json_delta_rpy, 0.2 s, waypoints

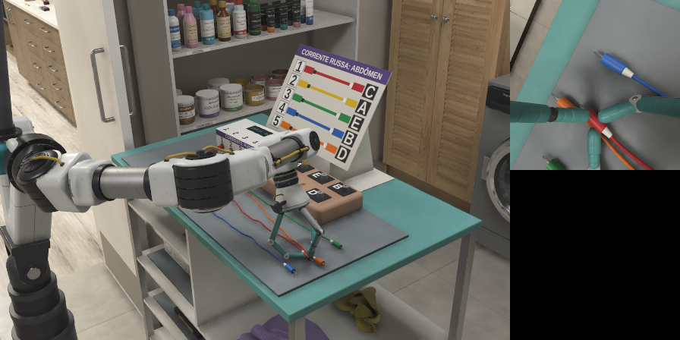R 557 -470 -6, 0 -42 -91, 0 91 -42, 14, tips 0 -14 165, 10 5 166, -13 6 165. Base. Camera -175 -1384 832, 48 75 -44, 83 -56 -4

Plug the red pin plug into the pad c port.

{"arm": {"position": {"x": -1.0, "y": -0.5, "z": 11.3}, "rotation": {"roll": 0.0, "pitch": 0.1, "yaw": 0.1}, "grip": 0.00, "thumb": {"thumb_x": 0.0, "thumb_y": 4.3, "thumb_z": -1.4}, "index": {"index_x": -6.0, "index_y": -3.0, "index_z": -3.0}, "middle": {"middle_x": 5.6, "middle_y": -1.2, "middle_z": -2.6}}}
